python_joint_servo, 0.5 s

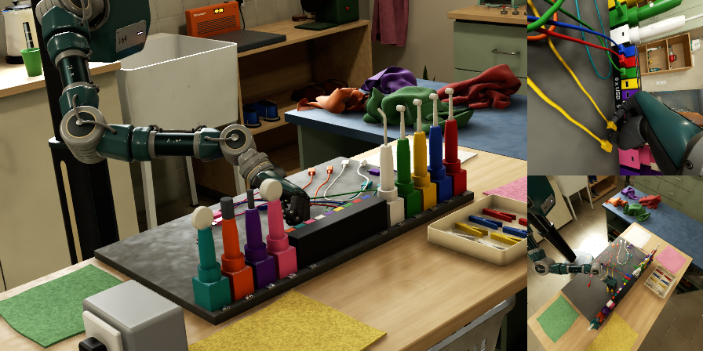R joints 32 37 -37 75 7 -50 7, 667 -346 33, 18 -55 -82, 96 26 3, 3, tips 15 34 124, 16 61 125, 7 43 70, -10 40 61, -21 40 56. Torso joints 778. Base. Camera 1291 -1703 710, -42 84 -34, 91 41 -8
arm.servo_j([0.566, 0.641, -0.641, 1.301, 0.125, -0.877, 0.116])
arm.gripper.move(0.003)
arm.move_thumb(0.015, 0.034, 0.124)
arm.move_index(0.016, 0.061, 0.125)
arm.move_middle(0.007, 0.043, 0.070)
arm.move_ring(-0.010, 0.040, 0.061)
arm.move_little(-0.021, 0.040, 0.056)
torso.move(0.778)
base.move(0.000, 0.000, 0.000)

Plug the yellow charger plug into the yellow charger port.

arm.servo_j([0.578, 0.659, -0.635, 1.343, 0.152, -0.918, 0.100])
arm.gripper.move(0.000)
arm.move_thumb(0.016, 0.044, 0.121)
arm.move_index(0.018, 0.050, 0.122)
arm.move_middle(0.007, 0.043, 0.063)
arm.move_ring(-0.010, 0.041, 0.057)
arm.move_little(-0.021, 0.041, 0.052)
